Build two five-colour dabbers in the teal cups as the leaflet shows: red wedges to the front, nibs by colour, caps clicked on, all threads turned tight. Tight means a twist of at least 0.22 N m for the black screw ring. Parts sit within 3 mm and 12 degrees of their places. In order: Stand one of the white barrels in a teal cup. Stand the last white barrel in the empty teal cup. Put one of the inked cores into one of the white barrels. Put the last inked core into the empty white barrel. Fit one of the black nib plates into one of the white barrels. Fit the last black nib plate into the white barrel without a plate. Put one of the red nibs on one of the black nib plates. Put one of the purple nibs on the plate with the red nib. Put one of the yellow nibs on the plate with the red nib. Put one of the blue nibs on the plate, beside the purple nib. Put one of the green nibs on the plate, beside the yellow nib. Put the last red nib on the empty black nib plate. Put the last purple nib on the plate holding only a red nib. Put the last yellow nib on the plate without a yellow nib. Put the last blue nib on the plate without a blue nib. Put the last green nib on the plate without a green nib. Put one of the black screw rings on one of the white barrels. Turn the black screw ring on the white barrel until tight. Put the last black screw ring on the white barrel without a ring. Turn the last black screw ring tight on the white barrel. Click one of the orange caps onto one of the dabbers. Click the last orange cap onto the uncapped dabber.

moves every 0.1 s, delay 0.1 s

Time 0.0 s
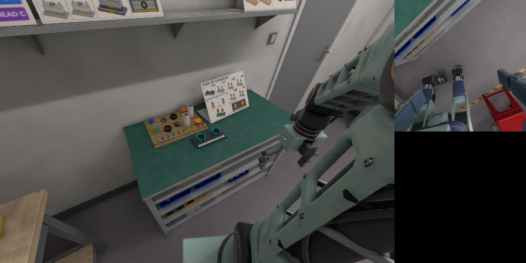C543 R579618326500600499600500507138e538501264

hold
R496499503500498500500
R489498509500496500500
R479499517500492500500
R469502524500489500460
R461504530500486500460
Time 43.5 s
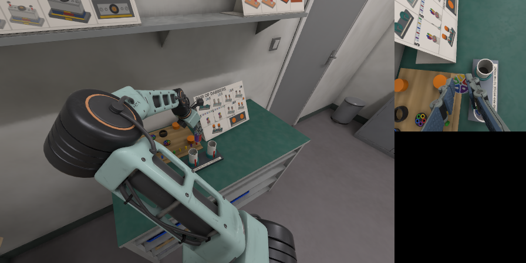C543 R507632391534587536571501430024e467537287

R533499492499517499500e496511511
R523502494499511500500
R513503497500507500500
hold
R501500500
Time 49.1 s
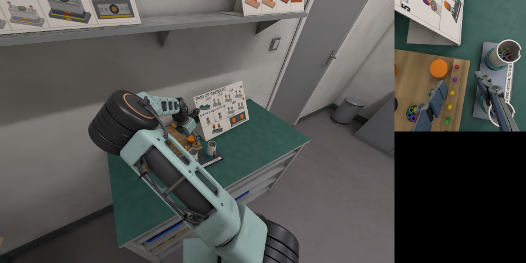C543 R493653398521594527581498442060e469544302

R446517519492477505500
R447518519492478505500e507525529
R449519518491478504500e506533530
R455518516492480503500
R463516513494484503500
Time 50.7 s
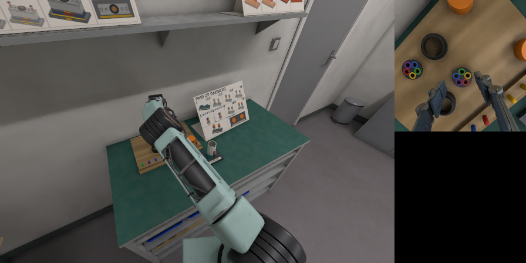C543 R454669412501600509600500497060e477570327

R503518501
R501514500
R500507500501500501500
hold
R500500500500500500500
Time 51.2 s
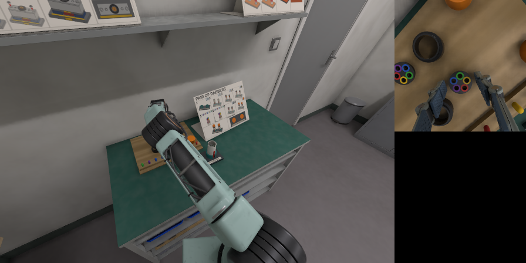C543 R455676413500600509600500497060e477574328

hold
hold
R501500500500500500482
hold
hold
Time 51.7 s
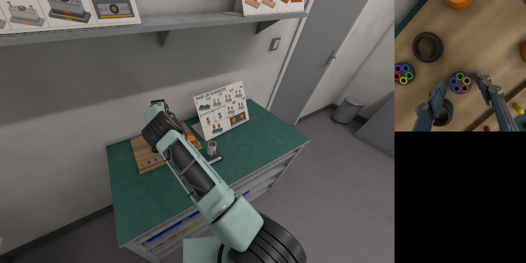C543 R455676413500600509600500497058e477574328

hold
hold
R500500500500500500493
R500498500500500500504
R500493500
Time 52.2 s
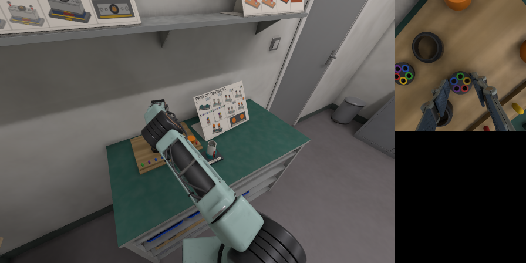C543 R455676413500600509600500497047e477574328

R503487499
R511484496
R521483493500499500500
R532480489500498500500
R542477486500498500500e508461488
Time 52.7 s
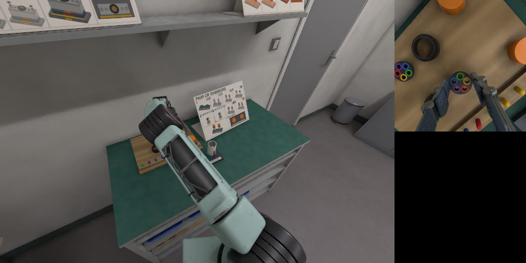C543 R460670411500600510600500498047e478565326

R549474484499498499500
R552474482499497499500
R554475482
R553477482499498499500
R554478483499497499500
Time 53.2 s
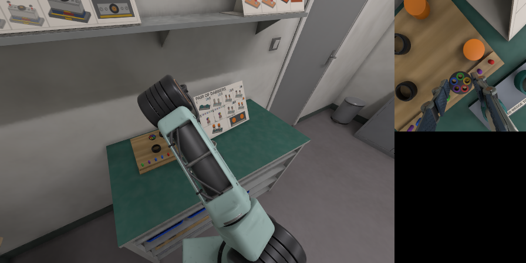C543 R485657402499600510600501502047e486543319

R554478483e523472490
R553480483500498499500e522476490
R549483484500497499500e522479491
R544487486
R536492489499499500500
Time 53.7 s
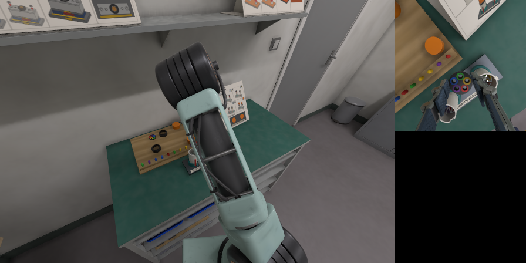C543 R513646392499599510600500508047e500527313

R524499492
R516503495499499499500
R507502498
hold
R500500500
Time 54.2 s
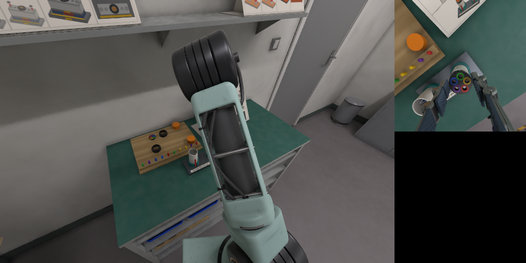C543 R525644388499600509600500509047e506524313

hold
hold
R499502500500499500500
R498505500500498500500
R498506500501498500500
R498505500501498501500
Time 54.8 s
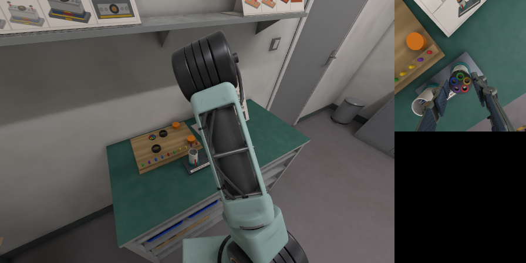C543 R525645388499600509599500511047e505525313

R499505499500498501500
R499506500
R500506500
R500506500
R500506500
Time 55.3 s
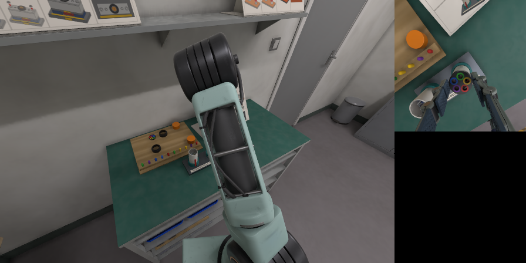C543 R524648388498600509599501513047e506525314

R500506500
R500506500
R500506500
R500504500
hold
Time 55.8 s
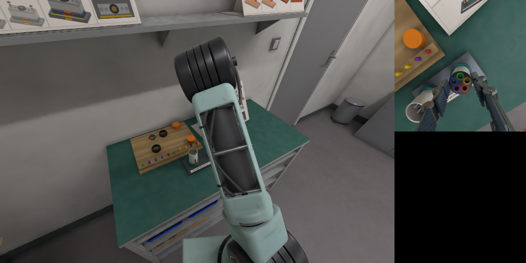C543 R524652388498600509599501513047e506527316

hold
R500500500
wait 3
R500500500500500500511
hold
hold
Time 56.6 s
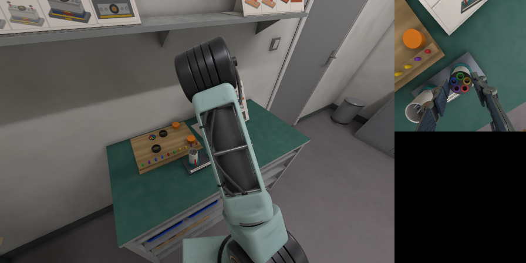C543 R524652388498600509599501513051e506527316

hold
R500498500
R500492500
R497488500
R488489503501500500500
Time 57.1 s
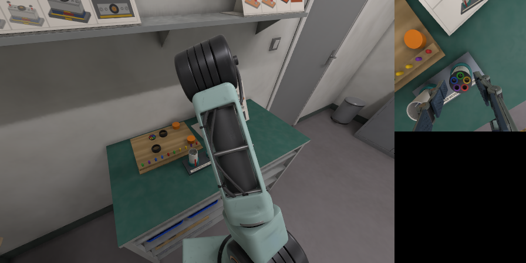C543 R524649388498600509599501513058e506526315

R477493508503501500500
R465498513505502500500
R454502516506502501503
R446506519506502501500
R443508520507502501500e470515497
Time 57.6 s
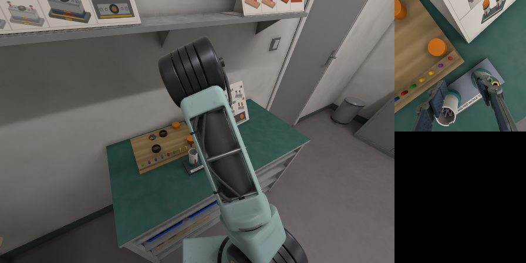C543 R507648394498599517599500511061e500526312

R441509520508502501500
R443510519508503501500
R443511520508503501500
R443511520507502501500
R443512520507502501500
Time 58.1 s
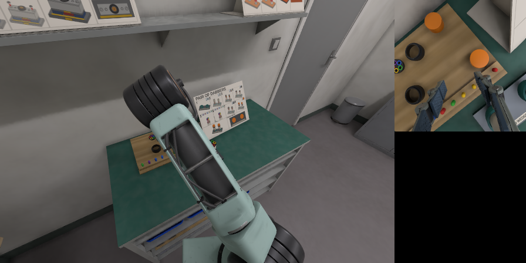C543 R476653405498595530600500506061e484537311

R443513520508502501500
R443514520508502501500e468539496
R444515520508502501500
R446516519508502500500
R451516518507502500500
